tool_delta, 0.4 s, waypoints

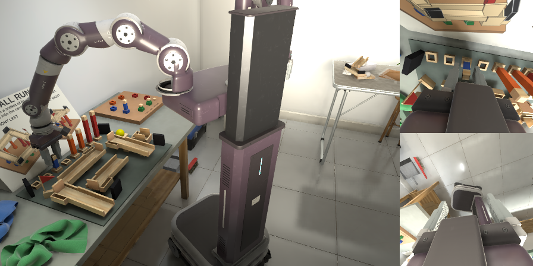R 380 469 1315, 0 100 0, 86 0 -51, 94. L -555 628 843, -1 100 0, 37 1 93, 34. Base. Camera 690, 0 52 85, 100 0 0

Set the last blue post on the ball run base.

R501500500 L500500500500500500466 B500499500
